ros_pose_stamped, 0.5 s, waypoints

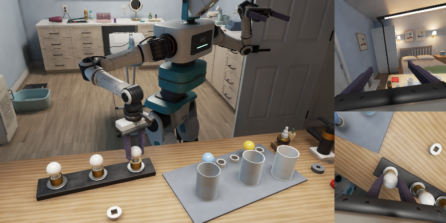R 206 -573 91, -1 1 -100, -22 -97 0, 48. L 423 203 536, 84 -53 -7, -53 -85 3, 128. Base. Camera 800 -1173 735, -52 71 -48, 80 60 2
right_pose: {position: {x: 0.2060, y: -0.5732, z: 0.0906}, orientation: {x: -0.994, y: 0.112, z: 0.006, w: 0.003}}
right_gripper: {position: 0.0484}
left_pose: {position: {x: 0.4234, y: 0.2034, z: 0.5358}, orientation: {x: 0.705, y: -0.194, z: 0.652, w: 0.200}}
left_gripper: {position: 0.1280}
base: {forward: 0.0000, left: 0.0000, turn_left: 0.000}

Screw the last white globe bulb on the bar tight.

right_pose: {position: {x: 0.2095, y: -0.5752, z: 0.0902}, orientation: {x: -0.784, y: 0.621, z: 0.003, w: 0.000}}
right_gripper: {position: 0.0438}
left_pose: {position: {x: 0.4240, y: 0.2029, z: 0.5356}, orientation: {x: 0.705, y: -0.194, z: 0.652, w: 0.200}}
base: {forward: 0.0000, left: -0.0001, turn_left: 0.000}
